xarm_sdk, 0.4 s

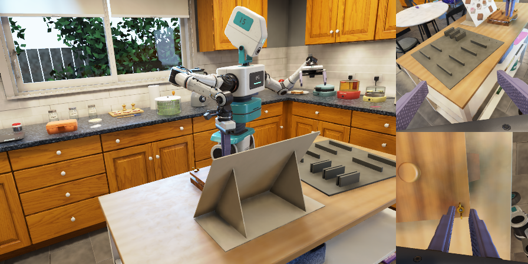R 258 -578 89, 0 0 -100, -78 62 0, 26. L 405 280 313, 27 -82 -50, -95 -30 -3, 128. Base. Camera 855 -1562 535, -58 77 -28, 80 59 -6
right.set_servo_cartesian([258.4, -578.0, 88.7, -179.8, 0.1, -128.4])
right.set_gripper_position(172)
left.set_servo_cartesian([405.0, 279.6, 313.1, -176.7, -59.8, -75.3])
left.set_gripper_position(850)
base.move(0.0, 0.0, 0.0)

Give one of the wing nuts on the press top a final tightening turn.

right.set_servo_cartesian([202.9, -553.5, 145.4, -179.8, 0.1, -128.3])
left.set_servo_cartesian([404.7, 280.0, 313.0, -176.7, -59.8, -75.3])
base.move(0.3, 0.1, 0.0)
